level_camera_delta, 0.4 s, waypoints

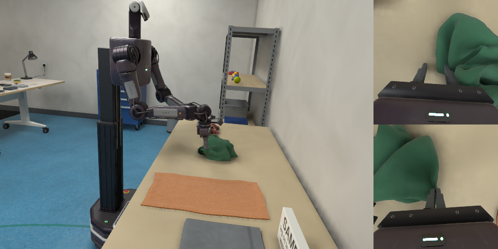R 143 542 1353, 11 99 -2, -20 0 -98, 3. L 174 596 1570, 29 94 18, 53 0 -85, 44. Base. Camera 1417, 2 29 96, 100 -6 0

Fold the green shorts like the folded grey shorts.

R500500500 L500499501500500500501 B500500500
